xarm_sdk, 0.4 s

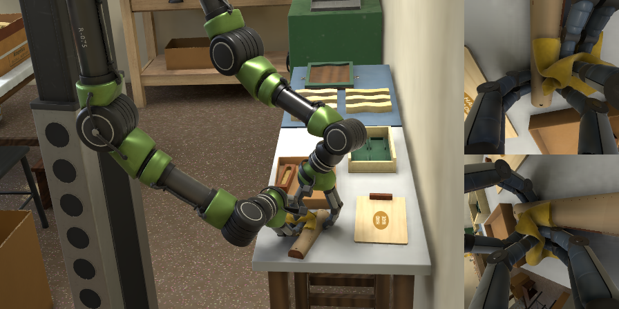R 406 -6 24, 26 66 -70, -2 -72 -69, 0, tips 0 -11 145, 12 3 145, -12 5 146. L 450 33 16, 1 0 -100, -99 17 -1, 29, tips 0 25 144, 12 -22 146, -12 -21 146. Base. Camera 742 -1304 826, -32 85 -42, 95 31 -7
right.set_servo_cartesian([406.1, -6.4, 24.3, -135.6, -10.1, -11.5])
right.set_gripper_position(0)
right.move_thumb(0.0, -11.0, 144.8)
right.move_index(11.5, 3.0, 145.4)
right.move_middle(-11.5, 4.7, 145.8)
left.set_servo_cartesian([449.9, 32.8, 15.9, -179.4, 0.0, -99.6])
left.set_gripper_position(194)
left.move_thumb(0.0, 24.6, 144.3)
left.move_index(11.5, -21.7, 146.0)
left.move_middle(-11.5, -20.9, 146.0)
base.move(0.0, 0.0, 0.0)

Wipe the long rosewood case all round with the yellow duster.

right.set_servo_cartesian([395.5, -90.7, 25.2, -135.3, -10.2, -11.7])
right.move_thumb(0.0, 17.2, 127.8)
right.move_index(11.5, -18.3, 132.9)
right.move_middle(-11.5, -17.3, 133.6)
left.set_servo_cartesian([448.5, 33.0, 12.4, -179.3, 0.1, -100.1])
left.set_gripper_position(94)
left.move_thumb(0.0, -4.4, 131.3)
left.move_index(11.5, 1.3, 137.0)
left.move_middle(-11.5, 1.1, 137.0)
base.move(0.0, 0.1, 0.0)
